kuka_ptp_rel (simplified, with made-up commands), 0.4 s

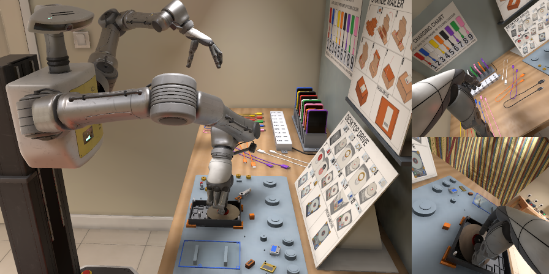R joints 98 38 -109 88 -86 97 -17, 555 -170 35, -1 -6 -100, -15 -99 6, 11, tips 17 31 122, 18 71 124, 7 47 79, -11 44 70. L joints 61 120 -36 137 100 -65 48, 451 419 335, 0 0 -100, -100 0 0, 104, tips 9 10 133, 25 -112 135, 6 -113 135, -11 -113 131. Torso joints 644. Base. Camera 605 -1133 662, -9 92 -38, 100 9 -2

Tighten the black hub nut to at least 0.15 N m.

R: PTP_REL {A1 5.06, A2 7.42, A3 -3.62, A4 21.50, A5 -26.79, A6 -16.79, A7 -25.54}
R: SET_middle({middle_x 0.0, middle_y -0.2, middle_z 1.2})
R: SET_ring({ring_x 0.0, ring_y -0.3, ring_z 1.0})
L: PTP_REL {A1 0.00, A2 -0.11, A3 0.07, A4 -0.09, A5 0.00, A6 -0.12, A7 -0.01}
